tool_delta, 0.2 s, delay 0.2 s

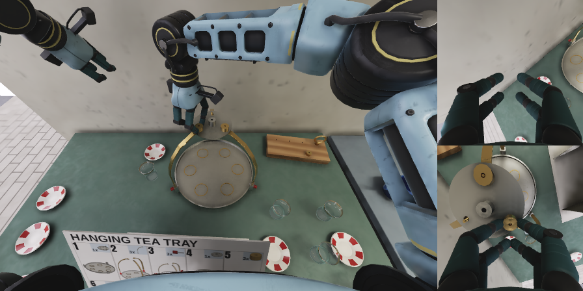R -73 333 338, 1 100 -1, -43 0 -90, 18, tips 18 -17 131, 19 17 131, -19 7 127, -19 -6 127. L -326 224 450, 0 77 64, 71 45 -54, 21, tips 19 18 131, 19 -18 131, -19 -18 131, -19 18 131. Base. Head 0 52. Camera 633, 0 79 61, 100 0 0

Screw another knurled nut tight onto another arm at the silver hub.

R499498500500500510485t500508497i500487495m500498499r500502499 L499500500500500500501t500500500i500499500m500499500r500500500 B500500500
